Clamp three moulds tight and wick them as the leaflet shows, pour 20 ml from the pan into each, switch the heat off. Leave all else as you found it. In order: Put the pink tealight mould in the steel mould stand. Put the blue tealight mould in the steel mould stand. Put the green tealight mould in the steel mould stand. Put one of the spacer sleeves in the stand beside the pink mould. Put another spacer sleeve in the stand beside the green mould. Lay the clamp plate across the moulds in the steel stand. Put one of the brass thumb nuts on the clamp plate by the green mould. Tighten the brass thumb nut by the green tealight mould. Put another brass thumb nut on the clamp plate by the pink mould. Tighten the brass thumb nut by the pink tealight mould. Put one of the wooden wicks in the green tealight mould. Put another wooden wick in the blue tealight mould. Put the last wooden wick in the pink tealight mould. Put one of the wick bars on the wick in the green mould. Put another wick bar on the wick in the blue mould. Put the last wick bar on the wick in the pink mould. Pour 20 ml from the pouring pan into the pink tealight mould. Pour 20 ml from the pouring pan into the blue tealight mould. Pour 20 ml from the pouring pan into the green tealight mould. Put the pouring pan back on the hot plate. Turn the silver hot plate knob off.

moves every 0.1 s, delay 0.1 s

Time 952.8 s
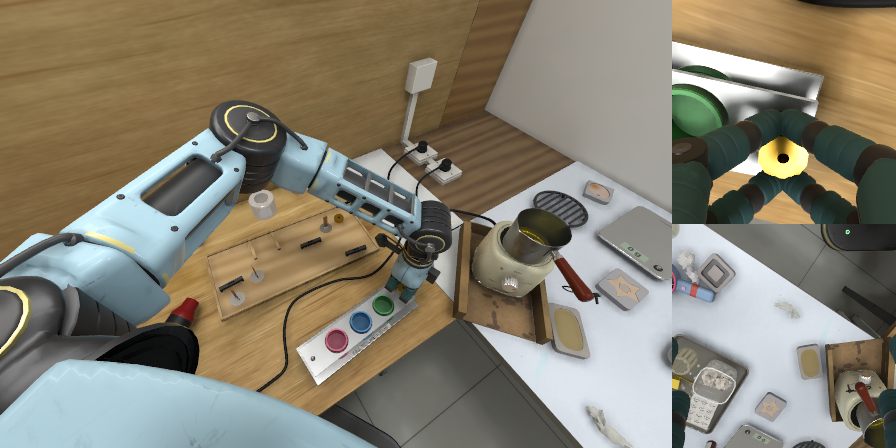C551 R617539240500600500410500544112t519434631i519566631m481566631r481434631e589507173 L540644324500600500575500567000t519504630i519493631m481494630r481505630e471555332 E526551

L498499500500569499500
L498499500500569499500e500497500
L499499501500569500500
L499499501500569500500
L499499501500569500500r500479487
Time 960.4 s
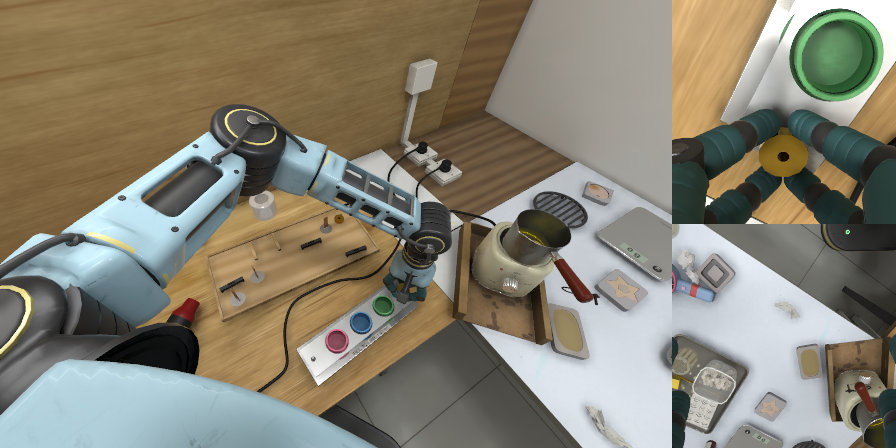C551 R617540240500600500410500544112t519434631i519566631m481566631r481434631e589507172 L540644324500600500411500545003t518510631i519491632m481491632r481507632e471557332 E526551

Lt500490496i500513493m500514493r500487493
Lt500485493i500521488m500522489r500479488
Lt500485492i500523487m500524487r500477486
L499499500500512500500
L499499500500534500500
L498499500500553500500
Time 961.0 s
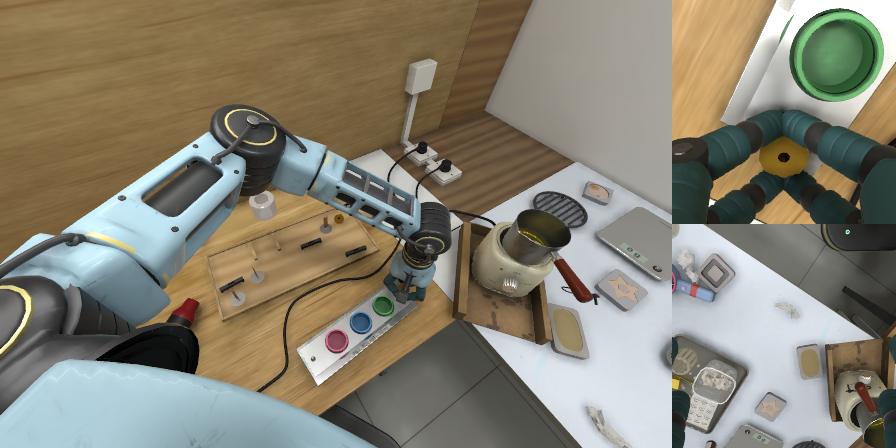C551 R617540240500600500410500544112t519434631i519566631m481566631r481434631e589507173 L540645324500600500412500548000t519505629i519494630m481494630r481505631e471557332 E526551

L498499500500564500500
L499499500500568500500e501497500
L499499500500569500500
L499499500500569500500
L498499500500569500500
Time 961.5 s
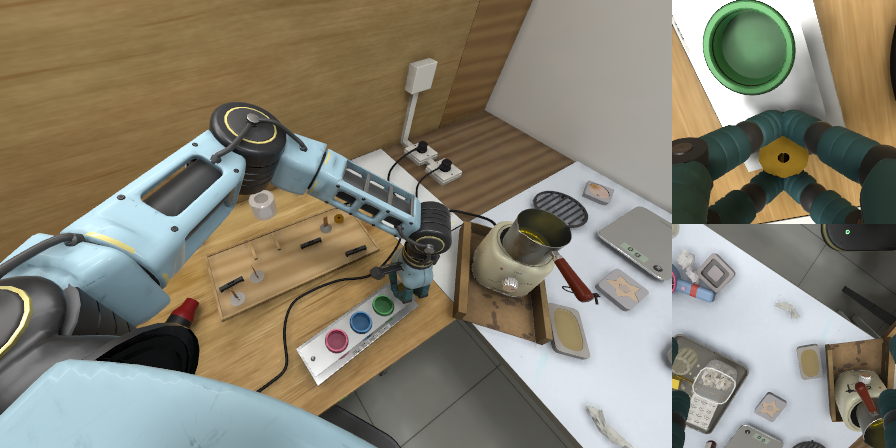C551 R617539240500600500410500544112t519434631i519566631m481566631r481434631e589507173 L540644324500600500482500598000t519505629i519494630m481495630r481505631e471556332 E526551

L498499500500569500500
L498499500500569500500
L498499500500569500500e503497499
L498499500500569500500
L499499500500569500500
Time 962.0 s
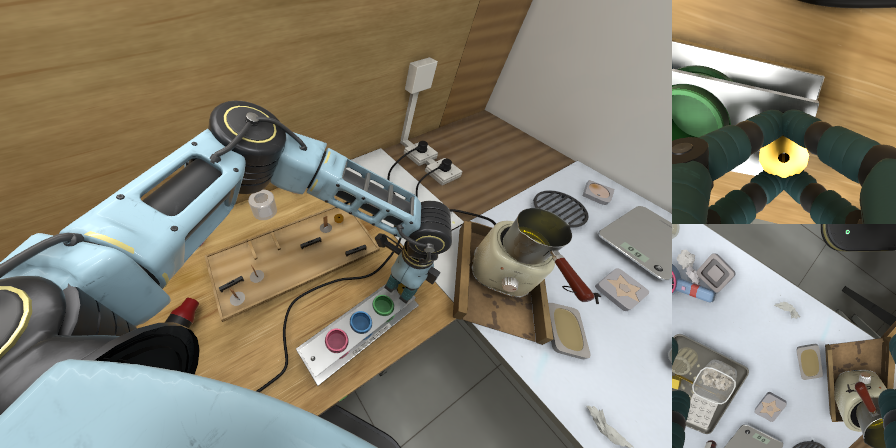C551 R617539240500600500410500544112t519434631i519566631m481566631r481434631e589507173 L540644324500600500575500567000t519505629i519494630m481495630r481505631e471556332 E526551

L499499501500569500500
L499499501500569499500
L499499501500569499500
L499499500500569499500
L499499500500569500500
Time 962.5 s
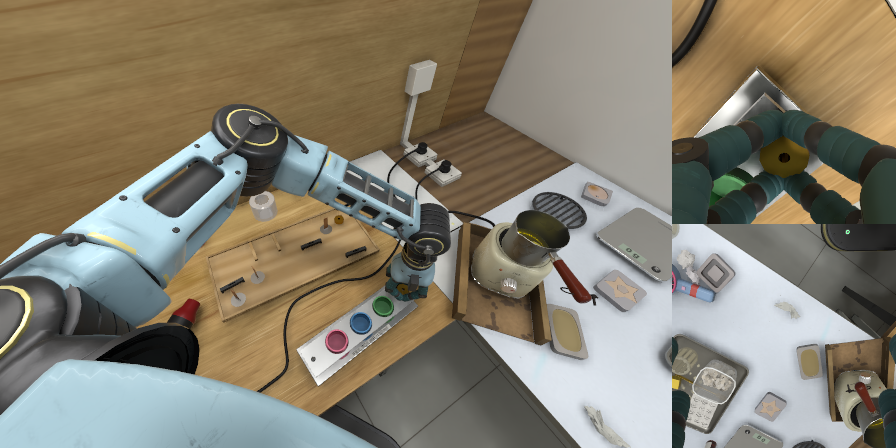C551 R617541240500600500410500544112t519434631i519566631m481566631r481434631e589507172 L540646324500600500596500471000t519505629i519494630m481495630r481505631e471557332 E526551

L499499500500569500500
L499499500500569500500
L499499500500569499500
L499499500500569499500
L499499500500569500500
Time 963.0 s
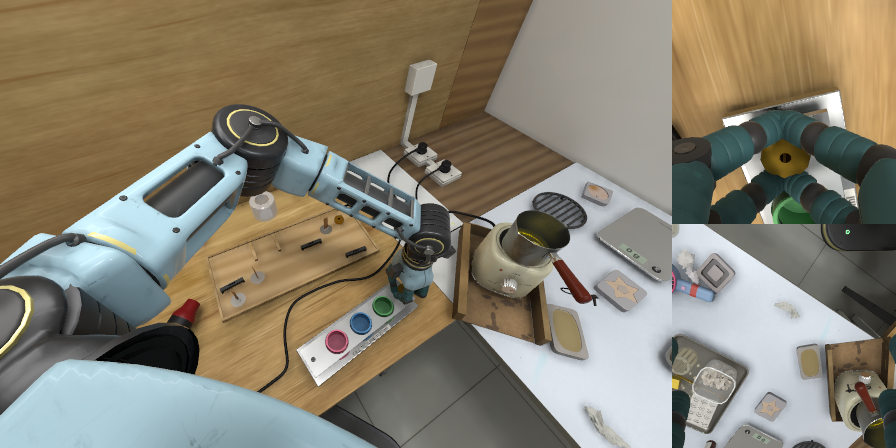C551 R617541240500600500410500544112t519434631i519566631m481566631r481434631e589507172 L540646324500600500525500403000t519502628i519496630m481495630r481505631e471557331 E526551

L499499500500569500500
L499499500499569500500
L498499500499569500500e502497500
L498499500500569500500
L498499500500569500500t499491496
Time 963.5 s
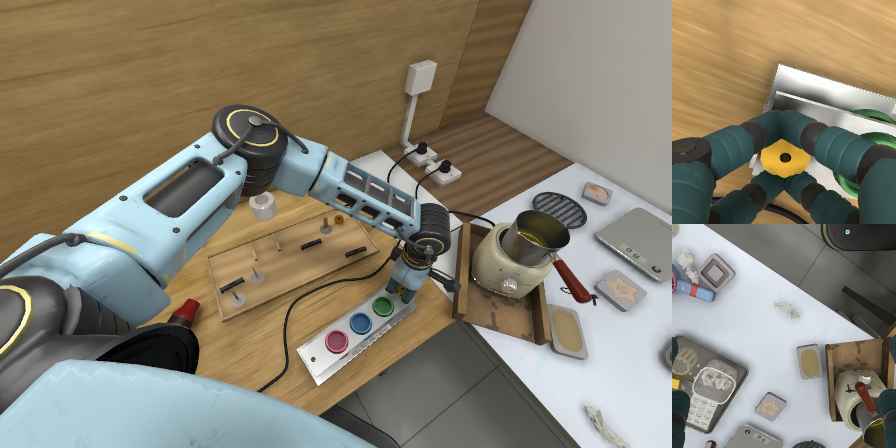C551 R617540240500600500410500544112t519434631i519566631m481566631r481434631e589507172 L540645324500600500430500428000t519502628i519496630m481495630r481505631e472556332 E526551

L498499500500557500500
L498499500499536500500
Lm500522487r500477486
hold
hold
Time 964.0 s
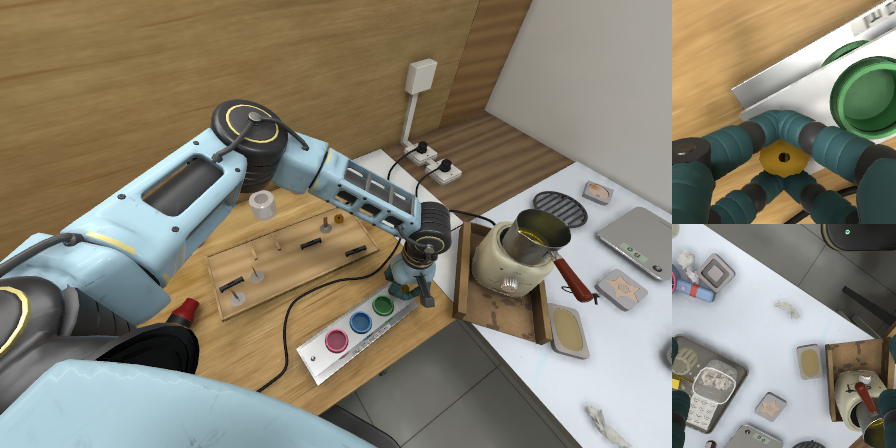C551 R617540240500600500410500544112t519434631i519566631m481566631r481434631e589507173 L540645324500600500400500492000t519501628i519495630m481495630r481505631e472555332 E526551

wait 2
Lt499497498i500513492m500515492r500485491
Lt499507502i500500498m500500498r500499498
Lt499514503i500490501m500490501r500510500
Lt499515504i500487502m500490501r500511501
Lt499514503i500487502m500490501r500511501
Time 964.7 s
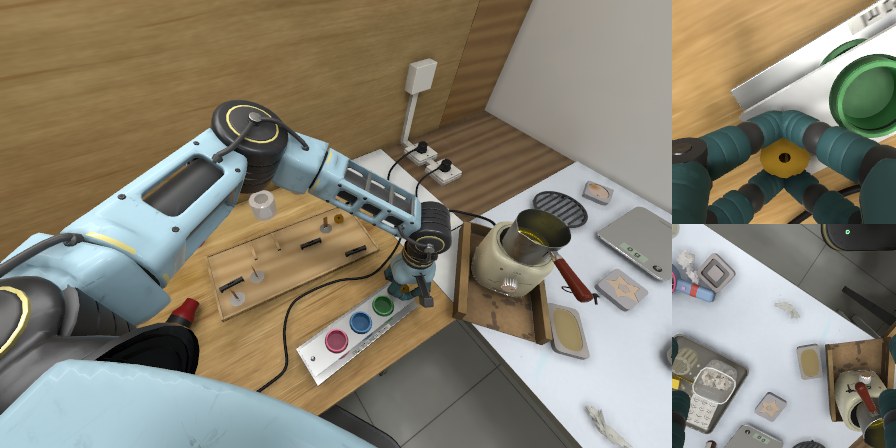C551 R617540240500600500410500544112t519434631i519566631m481566631r481434631e589507173 L540645324499600500400499493000t519506629i519494629m481493630r481507630e472555332 E526551

Lt500506501i500490501r500506500
Lt500501500i500496500m500498500r500502500
L500500499500496500500t500498499i500501500
L499500499501477500500i500503500r500499500
L499500499501455500500
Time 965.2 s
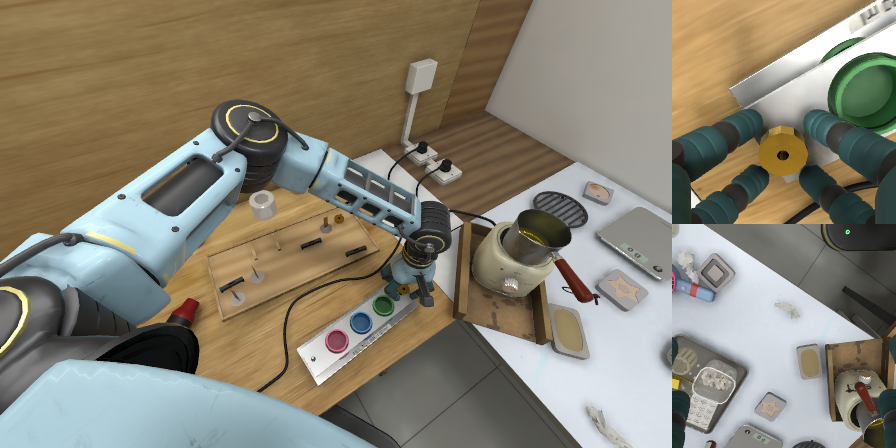C551 R617540240500600500410500544112t519434631i519566631m481566631r481434631e589507172 L540645324499600500401499489020t518517631i519482631m481483631r481517631e472555332 E526551

L499499499500440500500
L499499500500434499500
L499499500500432500500e500498500
L498500500501431500500
L499500500501431500500
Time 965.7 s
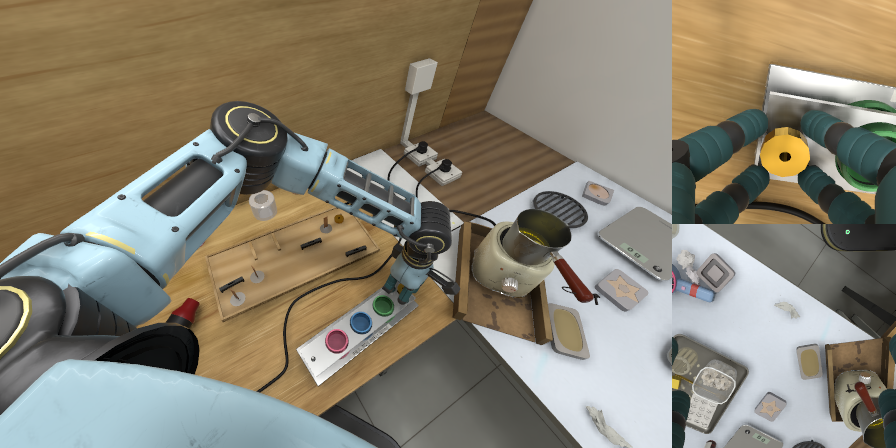C551 R617540240500600500410500544112t519434631i519566631m481566631r481434631e589507172 L540645324500600500437500422017t518517631i519483631m481484631r481516631e472556332 E526551

L499499499500431500500
L499499499500431500500
L499499499500431500500
L499500500501431500500
L499500500501431500500
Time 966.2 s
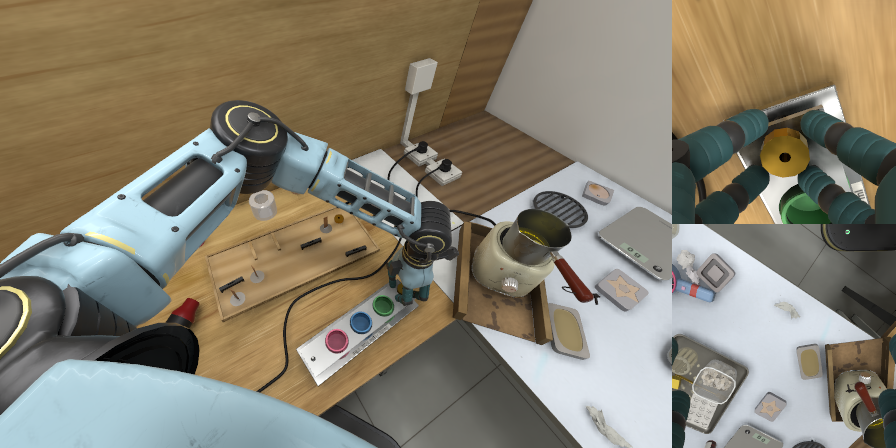C551 R617539240500600500410500544112t519434631i519566631m481566631r481434631e589507172 L540644324500600500534500406017t518517631i519484631m481484631r481516631e472556332 E526551

L498500500500431500500e501497500
L498499499500431500500
L499499499500431500500
L499499499500431500500
L499500500500431500500
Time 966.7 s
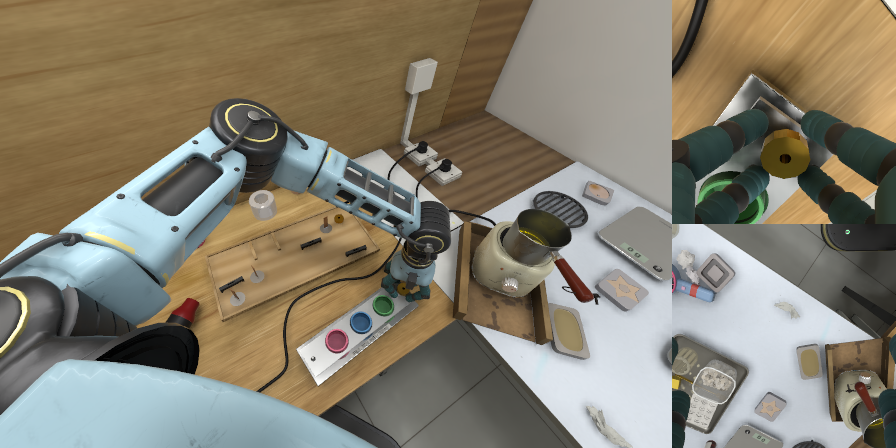C551 R617539240500600500410500544112t519434631i519566631m481566631r481434631e589507172 L540644324500600500598500481017t518517631i519484631m481484631r481516631e472555332 E526551

L499500500500431500500
L499500500500431501500
L499499499500431501500
L499499499500431501500
L499499499501431500500
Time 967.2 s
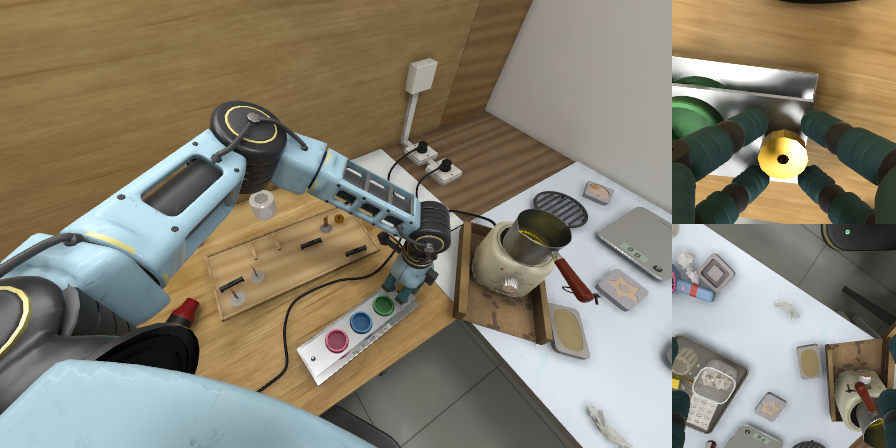C551 R617539240500600500410500544112t519434631i519566631m481566631r481434631e589507172 L540644324500600500567500574017t518517631i519484631m481484631r481516631e471556332 E526551

L499500500501431500500
L499500500500431500500
L499500500500431500500e500500500
L498499500500431500500
L499499499500431500500
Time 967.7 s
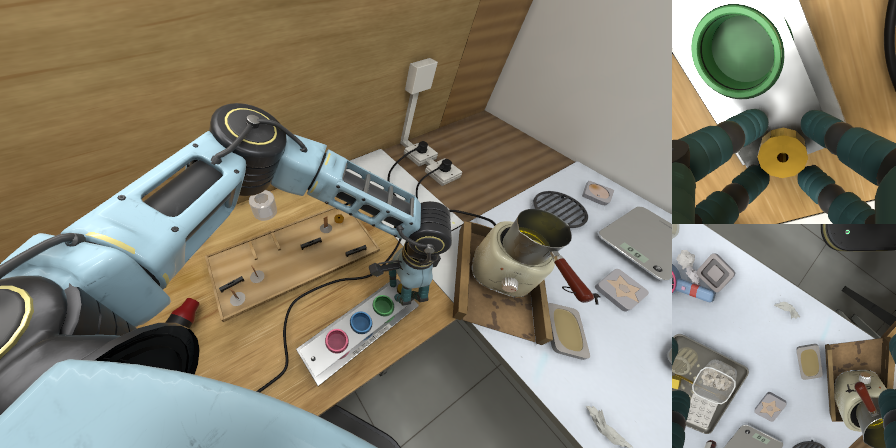C551 R617539240500600500410500544112t519434631i519566631m481566631r481434631e589507173 L540644324500600500472500596017t518517631i519484631m481484631r481516631e471556332 E526551

L499499500500435500500
L499500500500454500500
L498500500500476500500
hold
L499499499
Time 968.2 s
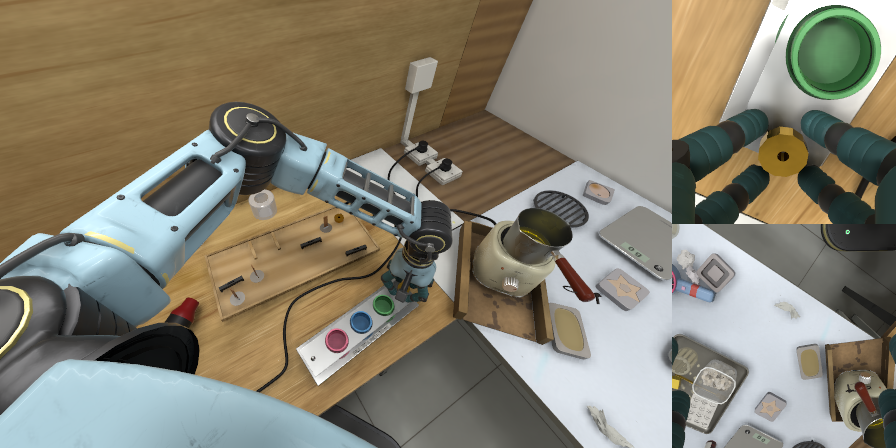C551 R617539240500600500410500544112t519434631i519566631m481566631r481434631e589507173 L540644324500600500411500547017t518517631i519484631m481484631r481516631e471556332 E526551

hold
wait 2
Lt500496500i500505500m500505500r500495500
hold
Lt500496500i500505500m500505500r500495500
Lt500496500i500505500m500505500r500495500
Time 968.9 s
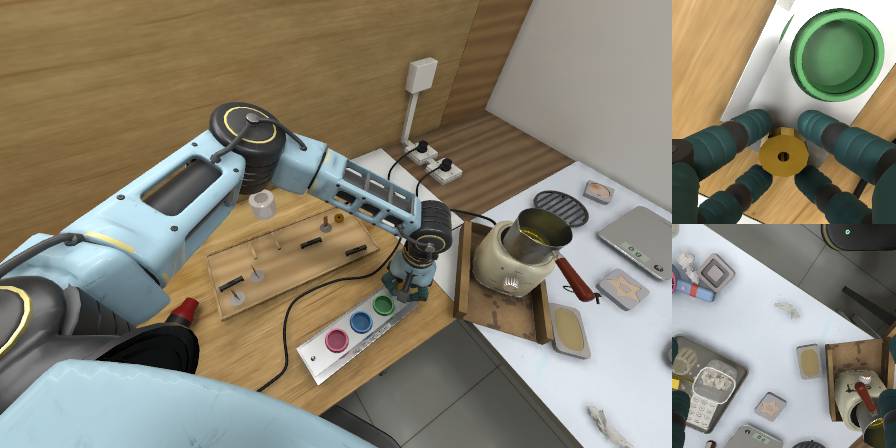C551 R617539240500600500410500544112t519434631i519566631m481566631r481434631e589507173 L540644324500600500411500545011t518514631i519487631m481487631r481513631e471556332 E526551

Lt500496500i500506500m500505500r500495500
Lt500496500i500506500m500505500r500495500
Lt500501500i500506499m500501500r500495500
Lt500497499i500507497m500506498r500495498
Lt500491496i500515492m500514493r500486493
Lt500485493i500522487m500522487r500479487
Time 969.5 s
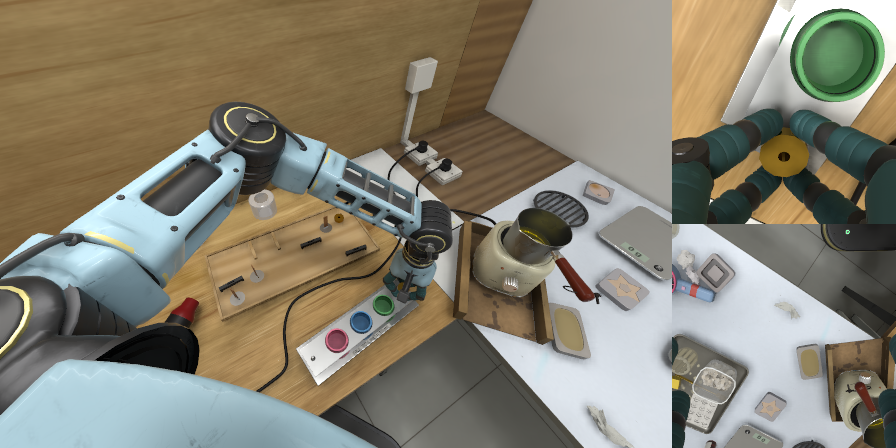C551 R617539240500600500410500544112t519434631i519566631m481566631r481434631e589507173 L540644324500600500411500545003t518511631i519492632m481491632r481507632e471556332 E526551

L498499500500503500500t500486493i500522487m500522487r500479487
L498499500500522500500t500487493i500522487m500522487r500479487
L498499500500544500500
L499499500500560499500e500497500
L499499500500567499500
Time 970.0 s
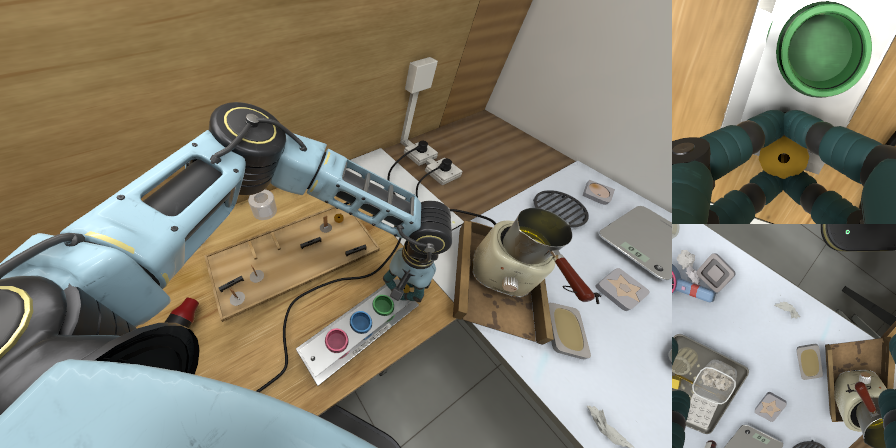C551 R617539240500600500410500544112t519434631i519566631m481566631r481434631e589507173 L540644324500600500423500564000t519506629i519495630m481494630r481505630e471556332 E526551

L499499500500569500500t499491496m500519489
L498499500500569500500r500481489
L498499500500569500500
L498499500500569500500r500480488
L498499500500569500500t499491495m500518489
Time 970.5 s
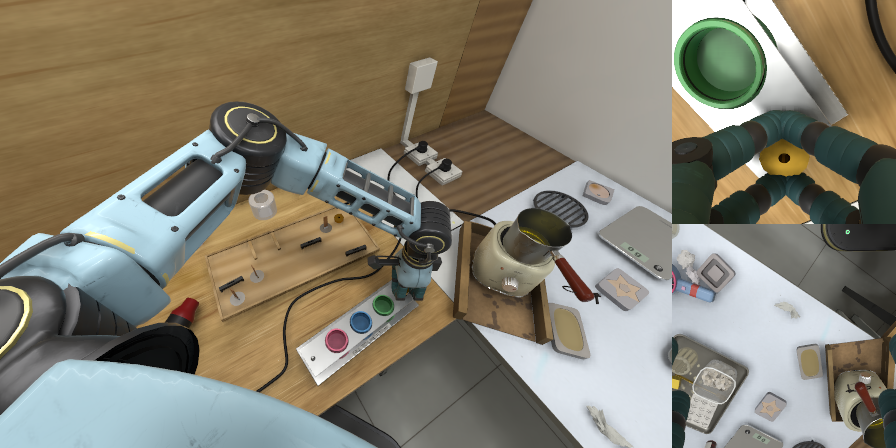C551 R617539240500600500410500544112t519434631i519566631m481566631r481434631e589507173 L540644324500600500512500599000t519503628i519496630m481498629r481504630e471556332 E526551

L499499501500569499500e501498500
L499499501500569499500
L499499501500569499500i500521487
L499499500500569500500
L499499500500569500500
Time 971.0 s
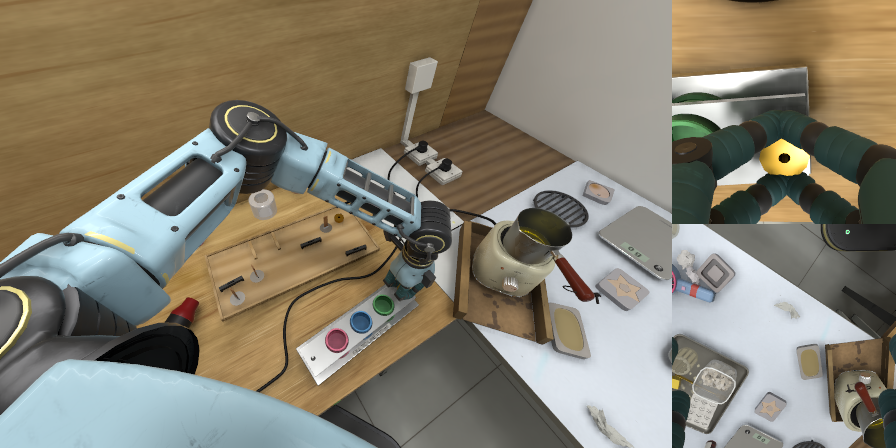C551 R617539240500600500410500544112t519434631i519566631m481566631r481434631e589507173 L540644324500600500591500541000t519502628i519496630m481499629r481504630e471555332 E526551

L499499500500569499500e500497500
L499499500500569499500
L499499500500570499500
L499499500500570499500r500478487
L499499500500569499500
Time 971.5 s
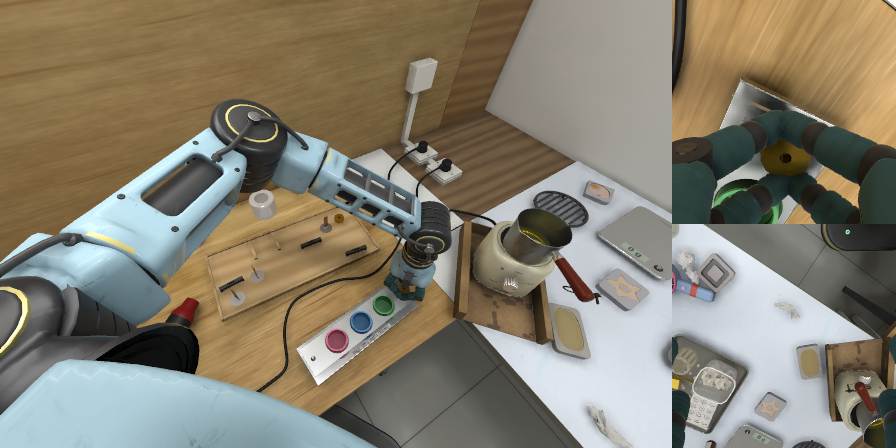C551 R617539240500600500410500544112t519434631i519566631m481566631r481434631e589507173 L540644324500600500576500435000t519502628i519496630m481499628r481505630e472555332 E526551

L499499500500569500500
L499499499500569500500
L499499499500569500500e503498499
L499499499499569500500
L499499499499569500500
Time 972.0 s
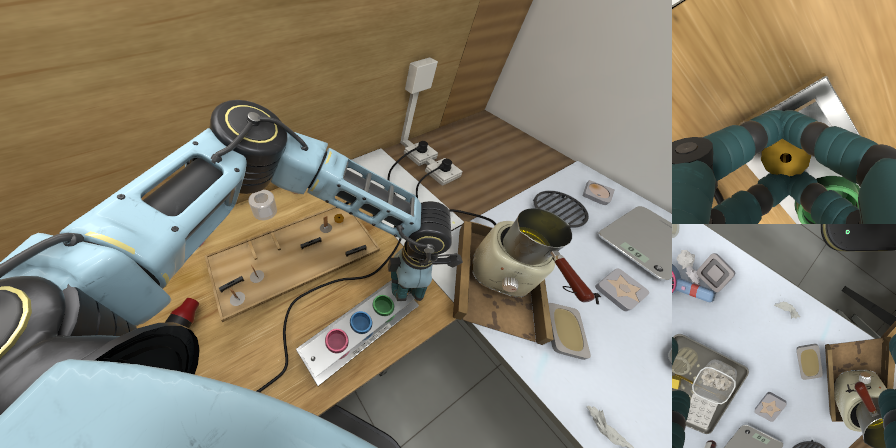C551 R617539240500600500410500544112t519434631i519566631m481566631r481434631e589507172 L540645324500600500494500400000t519502628i519496630m481499628r481505631e471555332 E526551

L499499499500569500500
L499499499500569499500
L498499499500569499500
L498499500499565500500
L498499500500546500500
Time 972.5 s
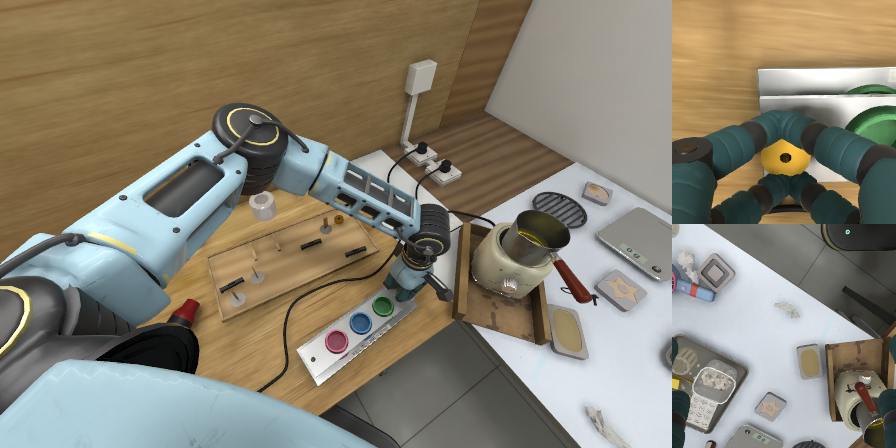C551 R617540240500600500410500544112t519434631i519566631m481566631r481434631e589507172 L540646324500600500412500453000t519502628i519496630m481499628r481506631e471556331 E526551

L498499500500525500500
hold
hold
hold
hold
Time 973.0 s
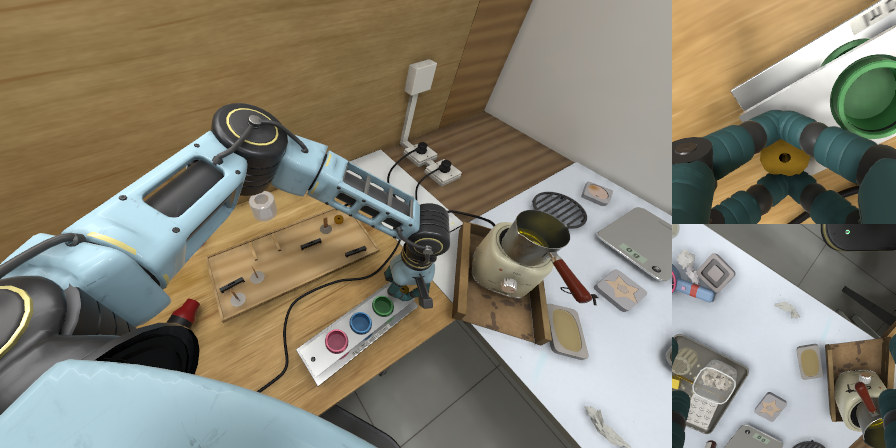C551 R617540240500600500410500544112t519434631i519566631m481566631r481434631e589507172 L540646324500600500400500493000t519502627i519496630m481499628r481505631e471556332 E526551

Lt499494497i500519489m500515491r500481488
Lt499502500i500507495m500503497r500492494
Lt499511503i500493500m500490502r500506500
Lt499514504i500488501m500485503r500512501
Lt499514504i500486502m500484503r500514502
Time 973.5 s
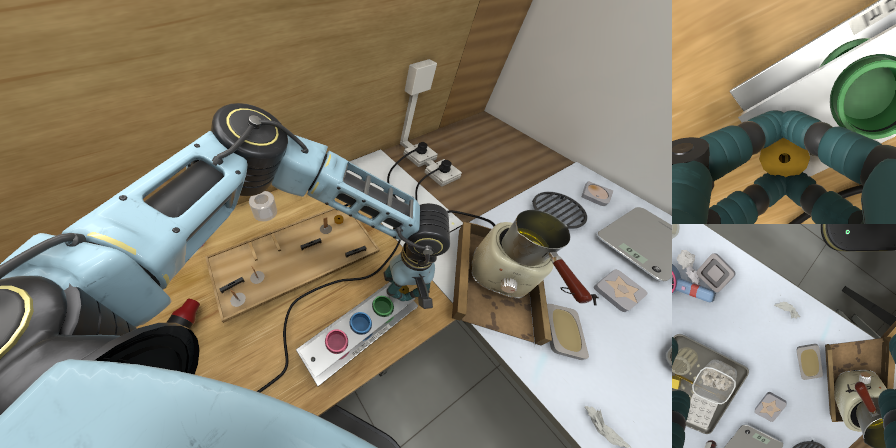C551 R617540240500600500410500544112t519434631i519566631m481566631r481434631e589507172 L540646324500600500400500493000t519507629i519494629m481496629r481506629e471556332 E526551

Lt499510502i500487502m500485503r500513502
L500500500t500503500i500491501m500492501r500505501
Lt500499500i500499500m500499500r500500501
L499500499500488500500i500502500m500502500r500498500
L498500499500466500500
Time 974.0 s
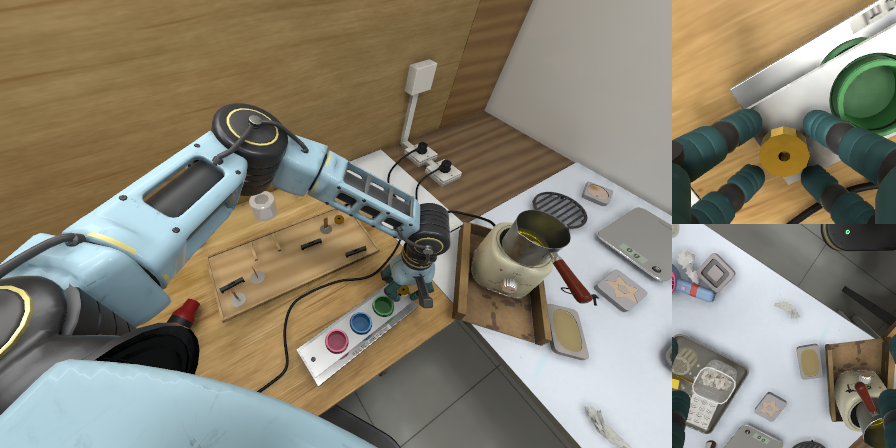C551 R617540240500600500410500544112t519434631i519566631m481566631r481434631e589507172 L540646324500600500400500492020t518517631i519481631m481481631r481518632e471556331 E526551

L498500499500446500500i500502500m500502500e501498500
L499499500500435500500
L499499500500432500500
L499499499500432500500
L499500499500431500500
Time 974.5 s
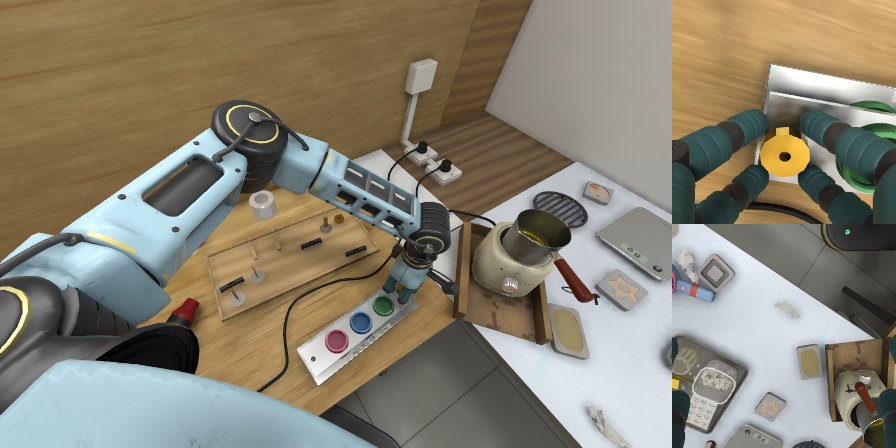C551 R617540240500600500410500544112t519434631i519566631m481566631r481434631e589507172 L540645324500600500438500422017t518516631i519483631m481483631r481516631e472555332 E526551

L499500499500431500500
L499500500500431500500
L498499500501431500500
L498499500501431500500e501498500
L499499499500431500500
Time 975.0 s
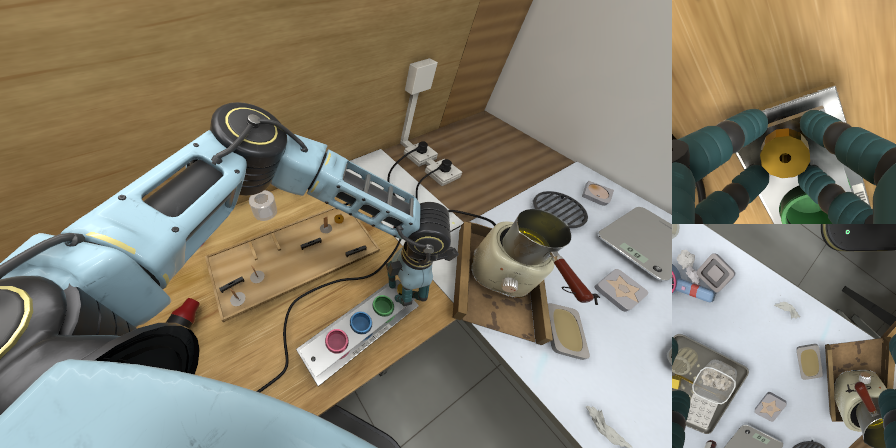C551 R617540240500600500410500544112t519434631i519566631m481566631r481434631e589507172 L540645324500600500534500406017t518516631i519483631m481483631r481516631e471556332 E526551

L499500499500431500500
L499500499500431500500
L499500500500431500500
L499499500500431500500
L498499500500431500500e500500500
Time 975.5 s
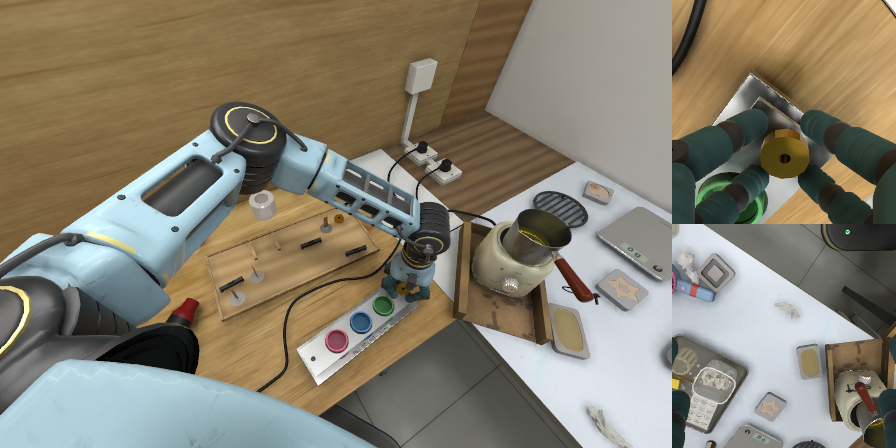C551 R617539240500600500410500544112t519434631i519566631m481566631r481434631e589507173 L540645324500600500598500481017t518516631i519483631m481483631r481516631e471556332 E526551

L498499500500431501500
L499500500500431501500
L499500499500431500500
L499500499500431500500e500499500
L498499499500431500500
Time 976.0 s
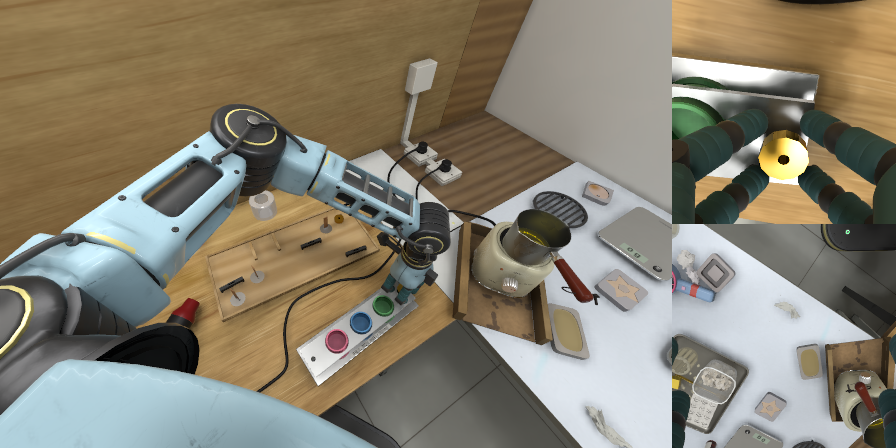C551 R617540240500600500410500544112t519434631i519566631m481566631r481434631e589507172 L540645324500600500567500574017t518516631i519483631m481483631r481516631e471557332 E526551

L499499500500431500500
L499499500500431501500
L499500500500431501500
L499500499500431500500
L499500499500432500500
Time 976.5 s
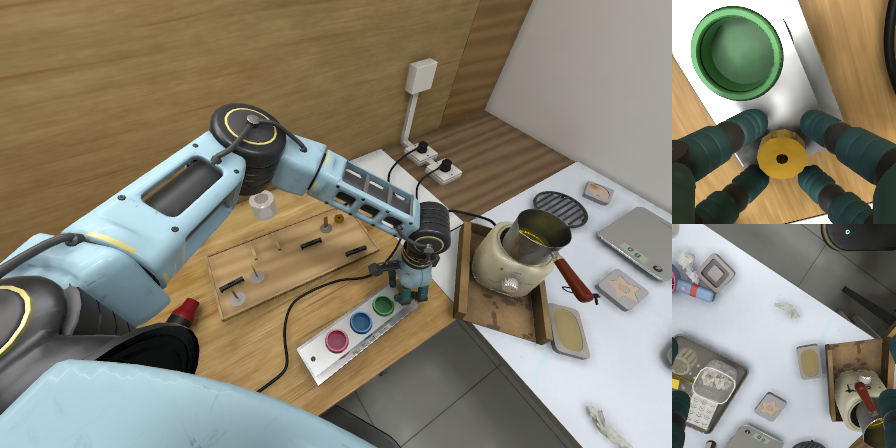C551 R617539240500600500410500544112t519434631i519566631m481566631r481434631e589507172 L540645324500600500472500596017t518516631i519483631m481483631r481516631e471556332 E526551

L498499500500432500500e501499500
L498499500500444500500
L499499500500465500500
hold
L499500499500495500500
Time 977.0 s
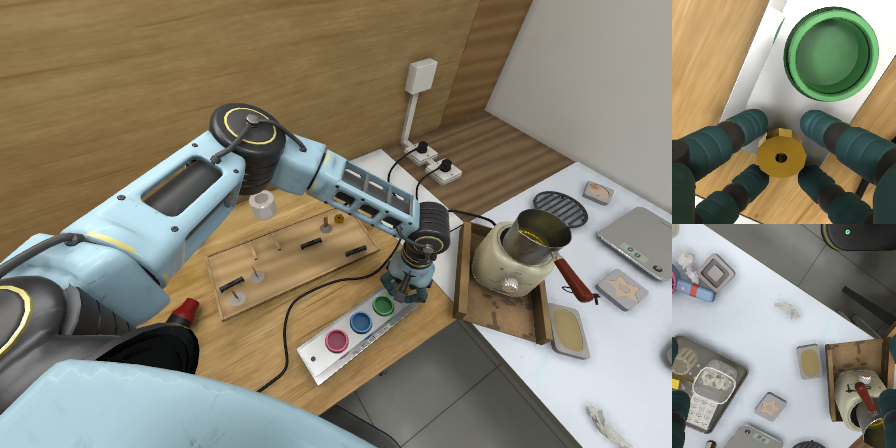C551 R617539240500600500410500544112t519434631i519566631m481566631r481434631e589507172 L540645324500600500411500546017t518516631i519483631m481483631r481516631e471556332 E526551

hold
hold
hold
L499499500t500494500i500506500m500506500r500495500
hold
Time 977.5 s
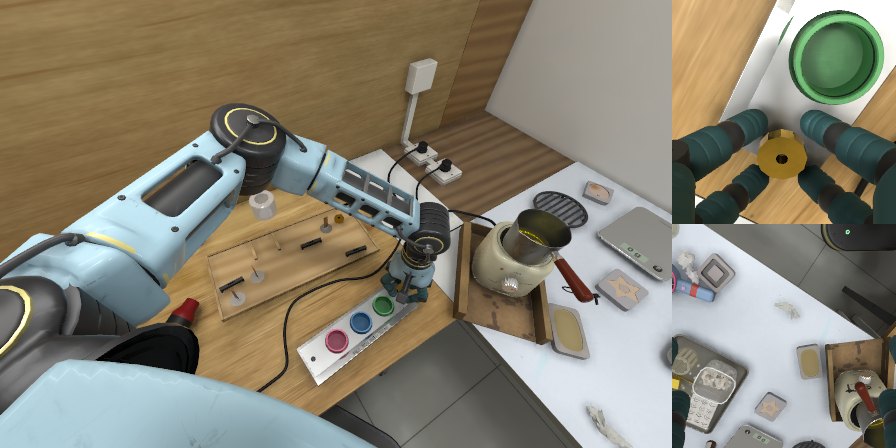C551 R617539240500600500410500544112t519434631i519566631m481566631r481434631e589507172 L540645324500600500411500545017t518516631i519483631m481484631r481516631e471556332 E526551

Lt500494500i500506500m500506500r500494500
Lt500494500i500506500m500506500r500494500
Lt500494500i500506500m500506500r500494500
Lt500499499i500506499m500501499r500494499
Lt500495498i500506497m500507497r500495498
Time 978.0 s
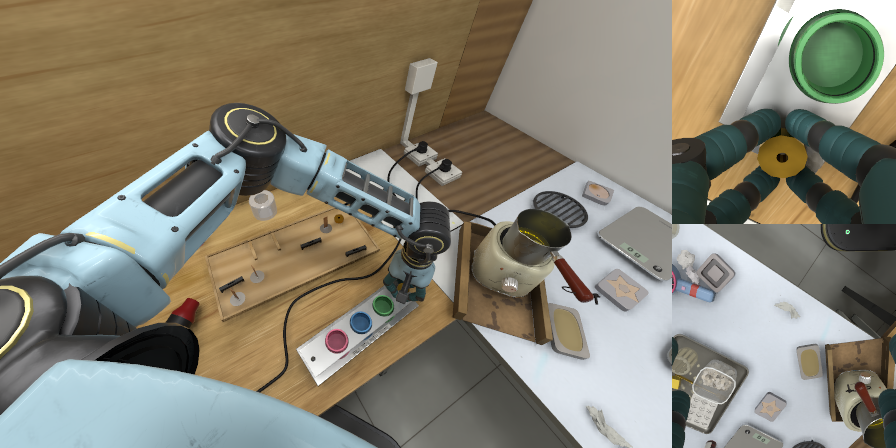C551 R617539240500600500410500544112t519434631i519566631m481566631r481434631e589507173 L540645324500600500411500545001t518508632i519491632m481490632r481508632e471556332 E526551

Lt500489495i500515493m500517492r500486493
Lt500483492i500523487m500525487r500478488
Lt500483491i500524486m500525486r500477487
L498499500500504500500r500480488
L498499500500523500500t499489494
L498499500500544500500
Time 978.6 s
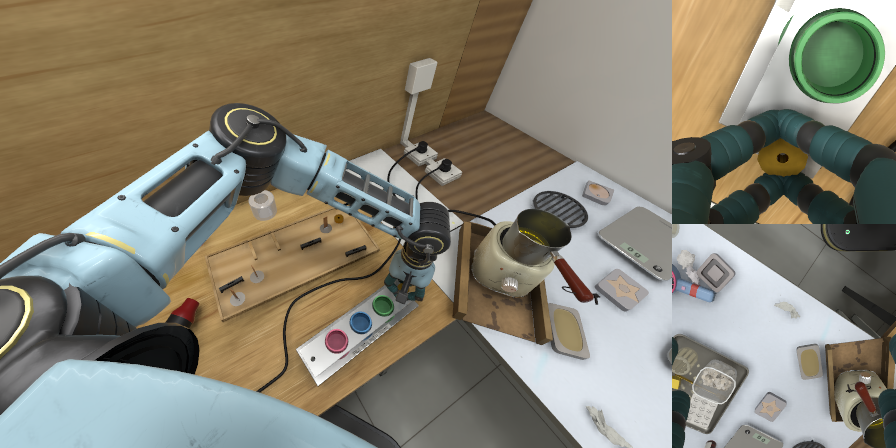C551 R617539240500600500410500544112t519434631i519566631m481566631r481434631e589507172 L540645324500600500412500548000t520501629i519494631m481497629r481503630e471556332 E526551

L498499499500560499500m500519488
L498499499500567499500
L498499499500569500500
L498499499500569500500
L498499499500569500500
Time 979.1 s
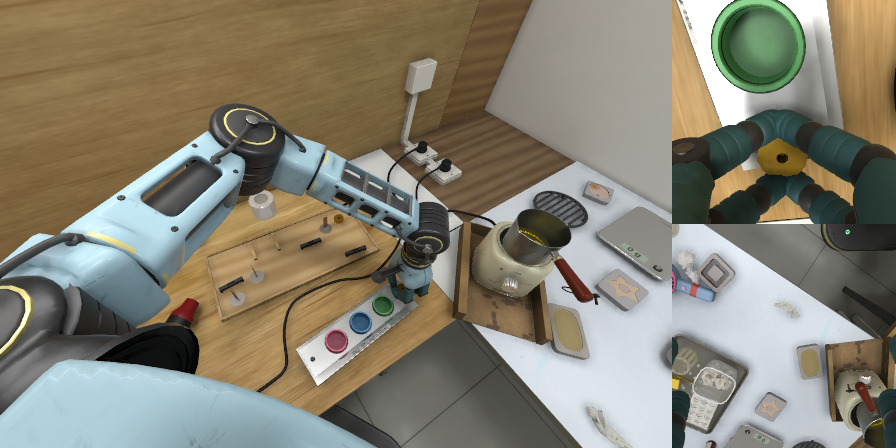C551 R617539240500600500410500544112t519434631i519566631m481566631r481434631e588507172 L540645324500600500472500596000t520500628i519493631m481498629r481504630e470557332 E526551

L498499500500569500500m500518489e503497499
L498499500500569499500
L497499500500569499500
L497499500500570499500
L498500500500570500500
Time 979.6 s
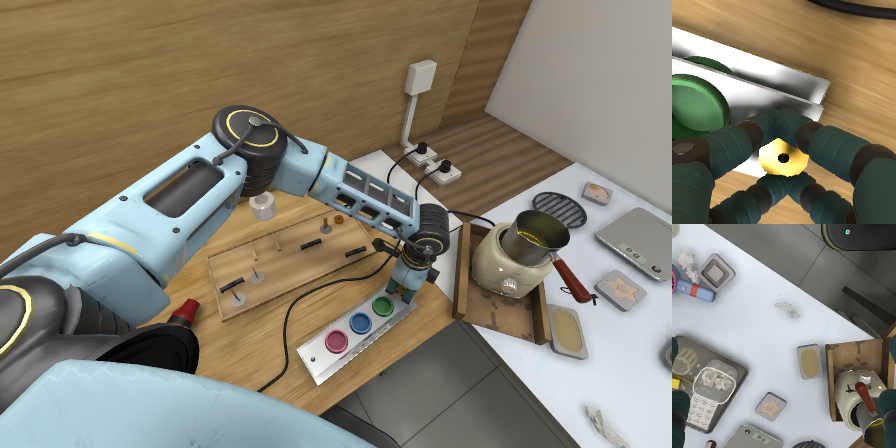C551 R617540240500600500410500544112t519434631i519566631m481566631r481434631e589507172 L540646324500600500567500574000t520500628i519494631m481499629r481505630e471557332 E526551

L498500500500569500500
L498500500500569500500
L498500500500569499500
L498500500500569499500
L498500500500569499500
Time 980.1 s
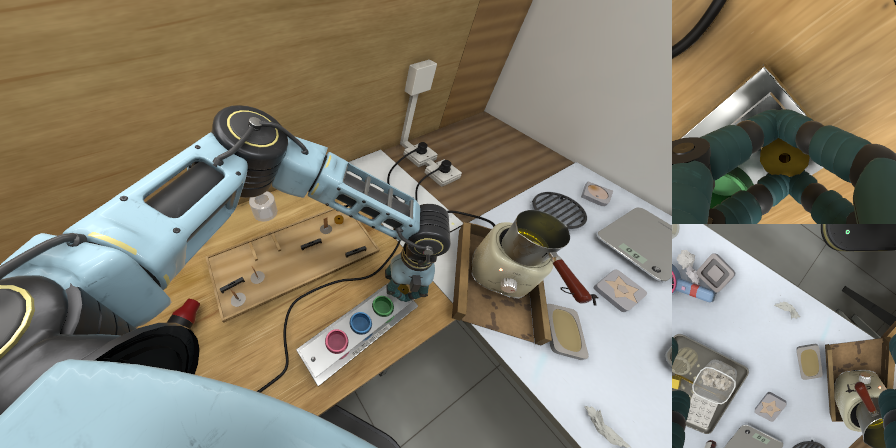C551 R617540240500600500410500544112t519434631i519566631m481566631r481434631e589507172 L540646324500600500598500481000t520500628i519494631m481499629r481506631e471557332 E526551

L498500500500569500500
L498500500500569500500e501497500
L498500500500569500500
L498500500500570500500
L498500500500570500500
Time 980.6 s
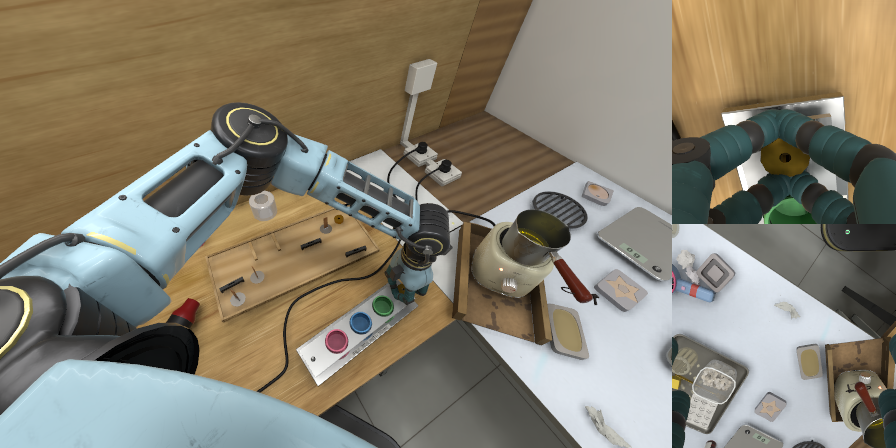C551 R617540240500600500410500544112t519434631i519566631m481566631r481434631e589507173 L539645324500600500525500403000t520500628i519494631m481499629r481506631e471556332 E526551

L498500500499569500500
L498500499499569500500
L498500499500569500500t499491495i500522488m500516491r500479488
L498500499500569499500t499495498i500516492m500510495r500485492
L498500500500569500500t499496498i500515492m500509495e501499500
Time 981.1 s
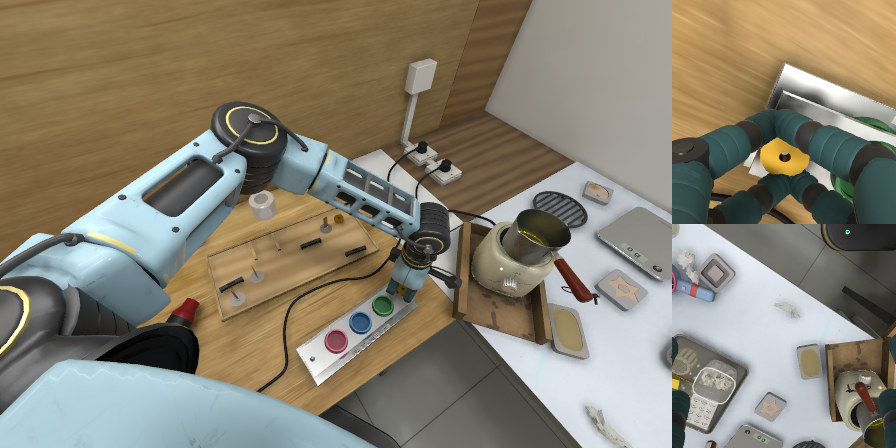C551 R617540240500600500410500544112t519434631i519566631m481566631r481434631e589507172 L540645324500600500438500422000t520500628i519493631m481499629r481506631e471556332 E526551

L498500500500565500500t499495498i500516492m500510494r500485492
L498500500500547500500t499494497i500517491m500512493r500484492
Lt499493496i500518490m500513492r500484491
Lt499492496i500520489m500515492r500483490
Li500521488m500516491r500481489
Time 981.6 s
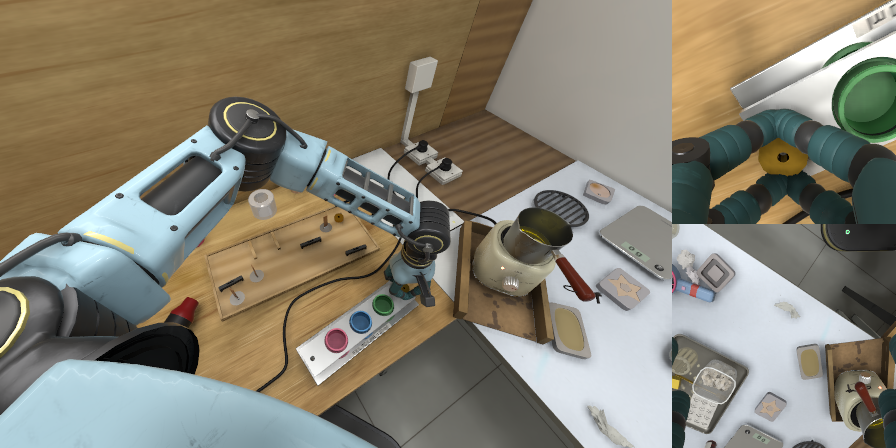C551 R617538240500600500410500544112t519434631i519566631m481566631r481434631e589507173 L540644324500600500400500491000t520500628i519493631m481498629r481505630e471554332 E526551

Lt499491495i500522487m500517490r500480488
Lt499490495i500524487m500518489r500479488
Lt499492495i500521488m500515490r500482489
Lt499502499i500509494m500504496r500493495
Lt499513502i500496499m500491501r500507500
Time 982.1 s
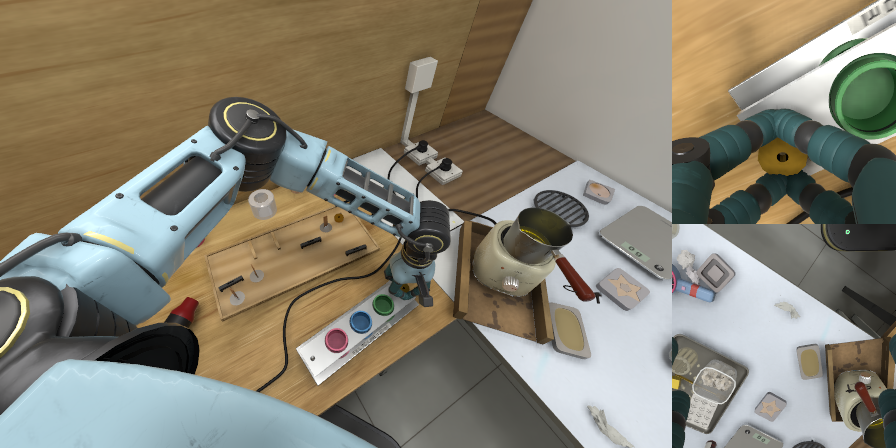C551 R617538240500600500410500544112t519434631i519566631m481566631r481434631e589507173 L540644324500600500400500492000t520500628i519493631m481498629r481504630e471554332 E526551

Lt499516503i500490500m500486502r500512501
Lt499516503i500488501m500484503r500514502
L499499500500500500500t499511502i500488502m500485503r500512502
Lt499507501i500492501m500489502r500505501
Li500498501m500497501
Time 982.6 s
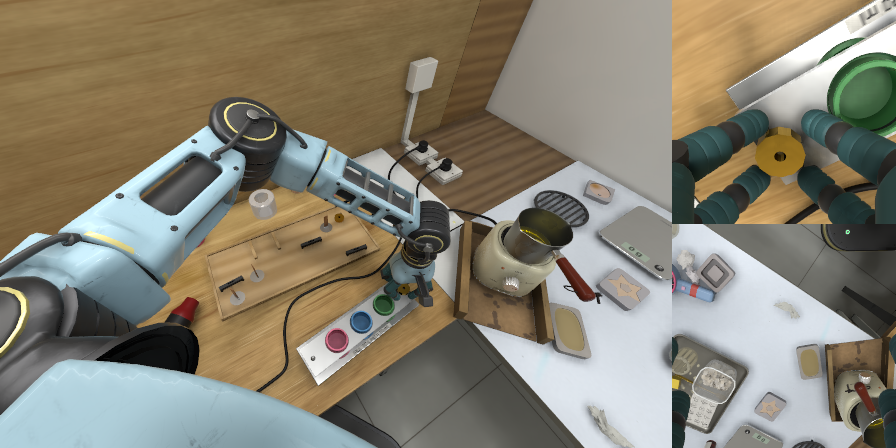C551 R617538240500600500410500544112t519434631i519566631m481566631r481434631e589507173 L540644324500600500400500492021t519519631i519482631m481481631r481518631e472555332 E526551

L499500499500488500500t500498500i500505499m500505499r500496499
L499500499500466500500t500491497i500514495m500515495r500487495
L499500499500447500500t500485494i500521491m500522491r500480491
L499500500500436500500t500486494i500519491m500520491r500481491
L499500500501432500500t500505503i500493503m500491504r500509504
